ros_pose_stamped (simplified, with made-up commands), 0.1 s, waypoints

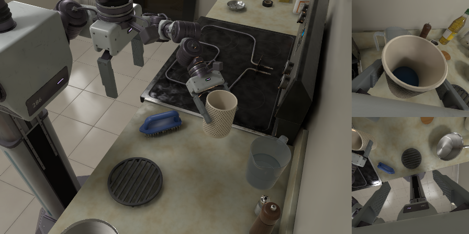R 445 -40 456, 0 0 -100, 0 -100 0, 104. L 621 185 191, 71 -52 -48, -58 -82 4, 93. Camera 736 -448 853, -27 63 -73, 92 40 0
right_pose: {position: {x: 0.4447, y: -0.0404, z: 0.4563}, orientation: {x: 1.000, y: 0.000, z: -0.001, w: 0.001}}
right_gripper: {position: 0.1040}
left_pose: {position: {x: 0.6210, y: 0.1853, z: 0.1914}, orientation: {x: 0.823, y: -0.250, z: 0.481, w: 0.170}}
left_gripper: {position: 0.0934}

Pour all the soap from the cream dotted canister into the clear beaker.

right_pose: {position: {x: 0.4444, y: -0.0406, z: 0.4563}, orientation: {x: 1.000, y: 0.000, z: 0.000, w: 0.000}}
left_pose: {position: {x: 0.6570, y: 0.1297, z: 0.2130}, orientation: {x: 0.828, y: -0.226, z: 0.481, w: 0.177}}
left_gripper: {position: 0.0800}
